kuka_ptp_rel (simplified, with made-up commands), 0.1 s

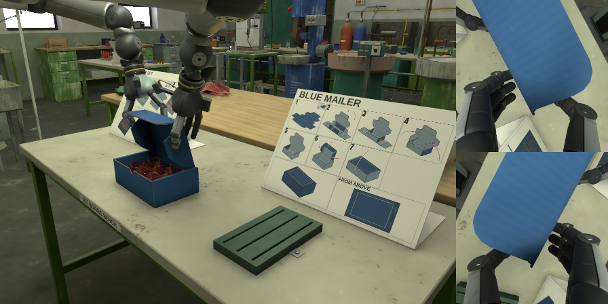R joints 83 39 -94 104 -64 0 120, 513 -85 940, 2 34 -94, 84 51 20, 56, tips 0 -37 145, 23 36 147, 0 36 147, -23 36 147. L joints 90 36 -104 102 -58 6 119, 520 80 941, -1 -34 -94, -81 56 -20, 56, tips 0 37 145, 23 -36 147, 0 -36 147, -23 -36 147. Torso joints 796. Base. Camera -26 -822 1220, 65 68 -33, 72 -69 -1

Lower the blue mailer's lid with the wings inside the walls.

R: PTP_REL {A1 -1.05, A2 0.40, A3 -0.31, A4 0.79, A5 0.72, A6 -1.15, A7 -0.08}
R: GRIP(54.8)
L: PTP_REL {A1 -0.95, A2 0.44, A3 -0.26, A4 0.83, A5 0.62, A6 -1.16, A7 -0.05}
L: GRIP(55.4)
